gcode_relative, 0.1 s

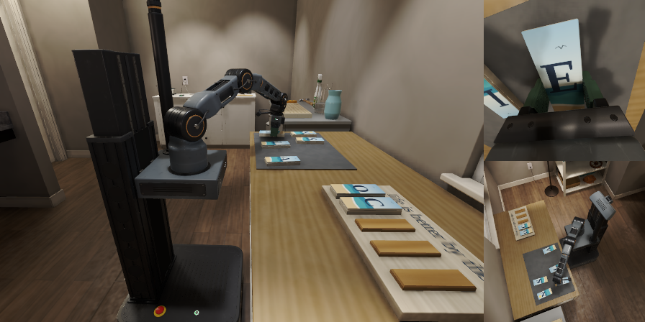R 417 480 840, -10 1 -99, 6 100 0, 55. Base. Camera 298 -788 1183, -5 92 -38, 100 5 -1

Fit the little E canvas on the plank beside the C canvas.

G91 G1 X1.0 Y-3.8 Z9.9 A0.0 B0.0 C-1.5 S45.5
